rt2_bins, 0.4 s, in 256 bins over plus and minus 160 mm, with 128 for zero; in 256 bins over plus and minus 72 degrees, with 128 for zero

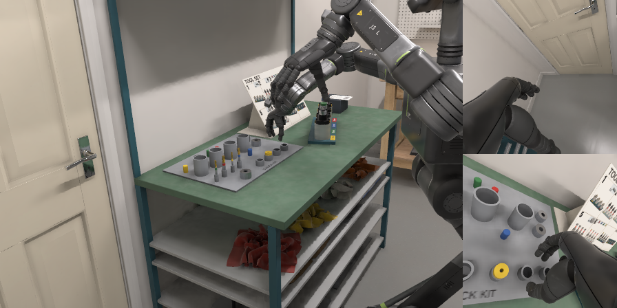R 485 -388 97, 0 0 -100, 56 -83 0, 46, tips 15 17 124, 24 77 125, 6 78 125, -10 40 66, -21 39 60. L 407 292 422, 0 0 -100, -97 -25 0, 96, tips 15 12 123, 21 -106 124, 4 -106 125, -13 -107 122, -28 -104 102. Base. Camera 437 1245 668, 13 -92 -37, -99 -12 -5

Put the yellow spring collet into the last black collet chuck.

0 148 154 110 128 129 134 133 128 128 128 128 128 128 128 128 128 128 128 128 128 128 128 129 129 128 128 128 128 0 128 128 128 128 128 128 128 128 128 128 128 128 128 128 128 128 128 128
